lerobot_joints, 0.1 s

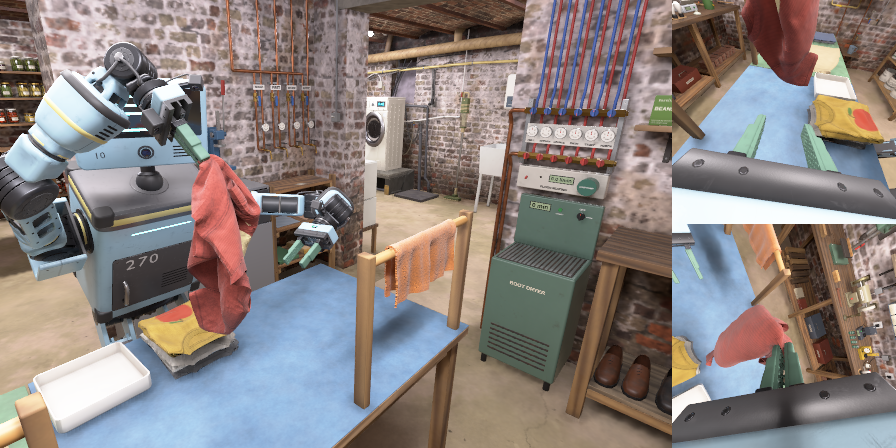R joints 152 16 -66 65 83 -97 -36, 584 -75 1367, 64 24 -73, 77 -11 63, 4. L joints 106 59 -65 99 131 -59 -59, 540 182 1064, 13 -88 -46, -99 -8 -12, 50. Torso joints 386. Base. Camera 1256 -419 1478, -65 69 -32, 72 69 1
{"right_j1.pos": 152.1, "right_j2.pos": 15.7, "right_j3.pos": -65.5, "right_j4.pos": 65.4, "right_j5.pos": 83.2, "right_j6.pos": -97.1, "right_j7.pos": -35.8, "right_grip.pos": 4, "left_j1.pos": 105.6, "left_j2.pos": 59.3, "left_j3.pos": -65.3, "left_j4.pos": 99.2, "left_j5.pos": 131.0, "left_j6.pos": -59.5, "left_j7.pos": -58.5, "left_grip.pos": 46, "t1.pos": 385.8, "forward.pos": 0.0, "left.pos": 0.0, "turn_left.pos": 0.0}

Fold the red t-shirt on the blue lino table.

{"right_j1.pos": 152.1, "right_j2.pos": 15.8, "right_j3.pos": -65.5, "right_j4.pos": 65.6, "right_j5.pos": 83.1, "right_j6.pos": -97.1, "right_j7.pos": -35.7, "right_grip.pos": 0, "left_j1.pos": 105.6, "left_j2.pos": 59.3, "left_j3.pos": -65.3, "left_j4.pos": 99.3, "left_j5.pos": 130.9, "left_j6.pos": -59.4, "left_j7.pos": -58.5, "left_grip.pos": 46, "t1.pos": 385.9, "forward.pos": -6.0, "left.pos": 33.2, "turn_left.pos": 0.0}
